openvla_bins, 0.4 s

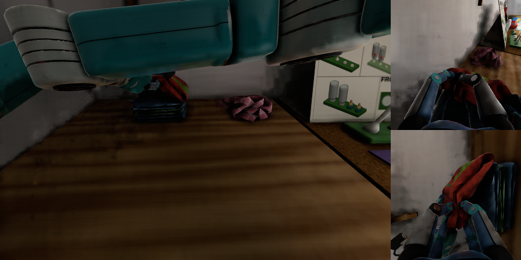R -120 -146 356, 16 -27 95, -74 61 30, 8, tips 0 -11 124, 11 0 125, 0 11 124, -11 0 125. L -124 -201 424, 80 -5 60, 57 -25 -78, 8, tips 0 10 124, 12 0 124, 0 -11 125, -11 0 124. Base. Head -11 37. Camera 997, 0 -80 -61

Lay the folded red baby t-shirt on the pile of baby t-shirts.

118 137 136 120 127 129 0 128 128 128 128 128 128 128 128 128 128 128 128 117 137 136 122 123 135 0 128 128 128 128 128 128 128 128 128 128 128 128 128 128 128 128 128
